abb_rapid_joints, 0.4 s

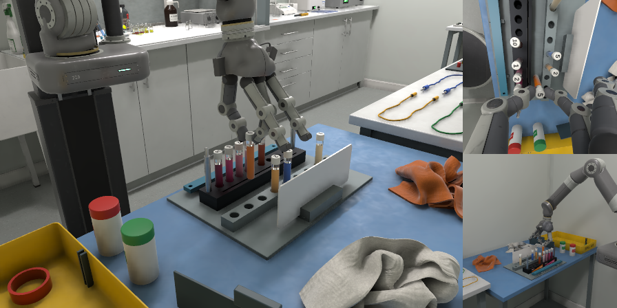R joints -25 30 -9 105 -6 44 -8, 607 172 157, 14 3 -99, 97 18 14, 13, tips 0 -19 175, 30 107 171, 0 17 178, -30 107 171. Torso joints 775. Camera 1157 -250 435, -75 51 -42, 57 82 -2
MoveAbsJ [-25.1,29.7,-9.0,104.9,-5.5,43.6,-8.3], vmax, fine, tool0;
g_MoveTo 12.7;
Set_thumb [0.0,-19.3,175.4];
Set_index [30.3,107.3,170.7];
Set_middle [0.0,16.7,177.9];
Set_ring [-30.3,107.3,170.6];
Set_torso [774.6];

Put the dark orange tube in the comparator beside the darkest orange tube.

MoveAbsJ [-35.7,30.1,-9.4,104.4,-7.7,44.3,3.3], vmax, fine, tool0;
g_MoveTo 0.2;
Set_thumb [0.0,-10.5,171.9];
Set_index [30.3,102.6,172.7];
Set_middle [0.0,3.0,172.5];
Set_ring [-30.3,102.6,172.7];
